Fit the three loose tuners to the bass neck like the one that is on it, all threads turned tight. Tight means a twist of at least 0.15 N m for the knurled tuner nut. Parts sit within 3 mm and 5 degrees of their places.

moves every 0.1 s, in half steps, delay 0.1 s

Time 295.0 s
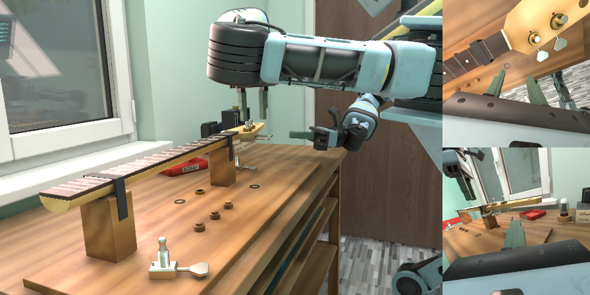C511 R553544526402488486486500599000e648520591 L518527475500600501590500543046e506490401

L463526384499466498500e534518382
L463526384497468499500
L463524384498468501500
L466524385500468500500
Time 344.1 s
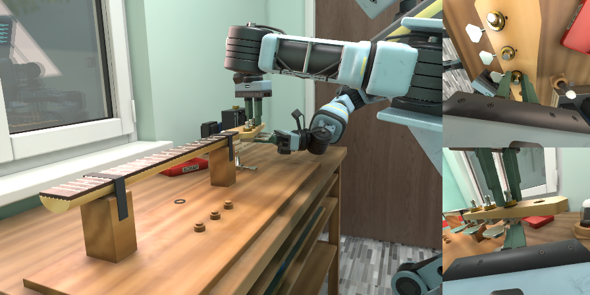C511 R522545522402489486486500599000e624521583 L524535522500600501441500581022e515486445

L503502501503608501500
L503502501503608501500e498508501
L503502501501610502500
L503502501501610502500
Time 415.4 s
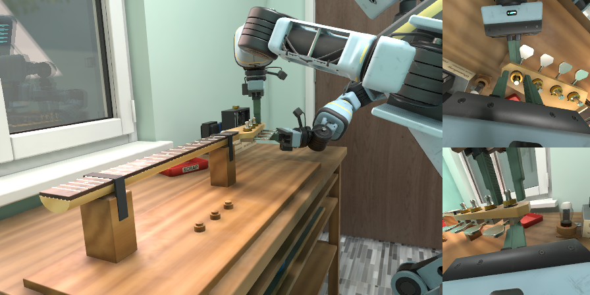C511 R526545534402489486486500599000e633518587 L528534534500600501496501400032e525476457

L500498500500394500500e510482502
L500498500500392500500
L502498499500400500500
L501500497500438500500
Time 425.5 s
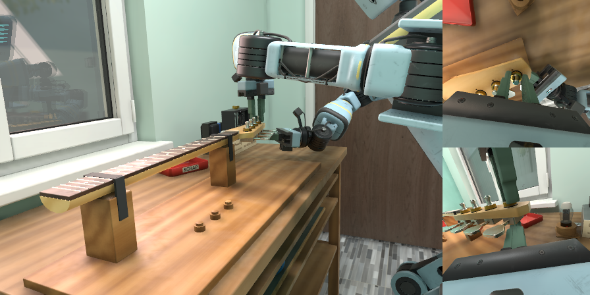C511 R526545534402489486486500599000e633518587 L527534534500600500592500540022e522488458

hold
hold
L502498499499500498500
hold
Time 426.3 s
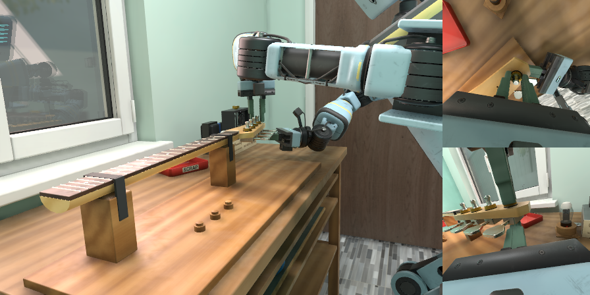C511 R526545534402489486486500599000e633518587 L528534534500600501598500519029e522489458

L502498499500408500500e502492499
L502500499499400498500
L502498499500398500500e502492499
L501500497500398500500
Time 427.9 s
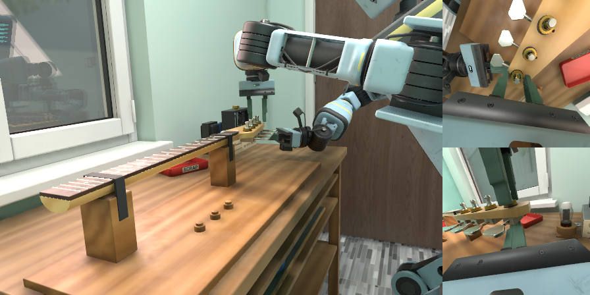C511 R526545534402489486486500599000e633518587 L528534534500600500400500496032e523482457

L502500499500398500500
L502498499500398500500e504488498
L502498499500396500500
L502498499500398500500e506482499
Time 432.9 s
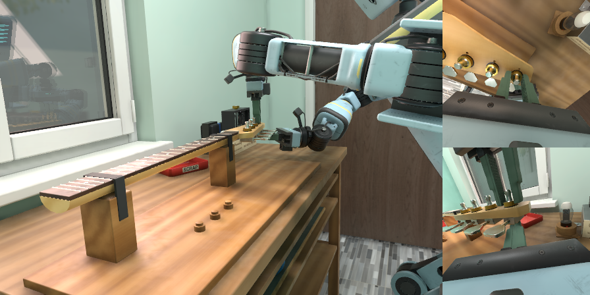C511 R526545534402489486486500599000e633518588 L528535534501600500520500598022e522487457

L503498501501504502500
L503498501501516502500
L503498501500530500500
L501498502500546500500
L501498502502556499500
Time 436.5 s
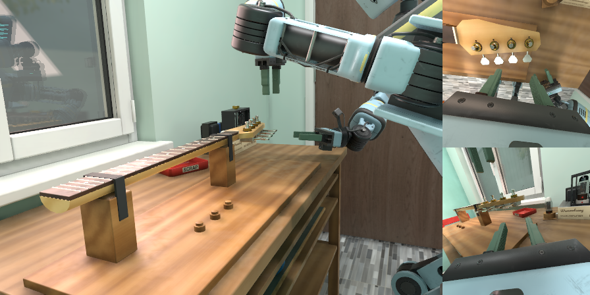C511 R561547539402488486486500599040e664518593 L537512520500600501556500583060e519475447

hold
hold
hold
hold
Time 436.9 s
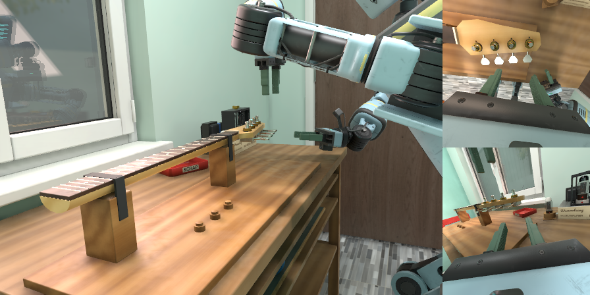C511 R561547539402488486486500599040e665518593 L537512520500600500556500583060e519475447

hold
hold
hold
hold
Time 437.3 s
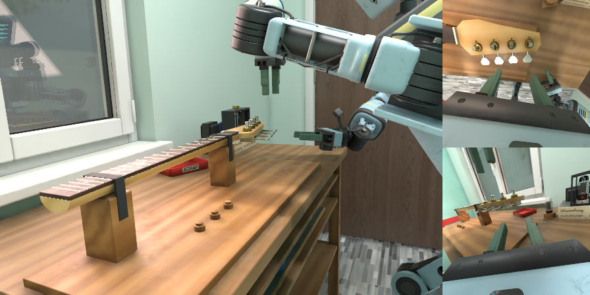C511 R561547539402488486486500599040e665518593 L537512520500600500556500583060e519475448

done
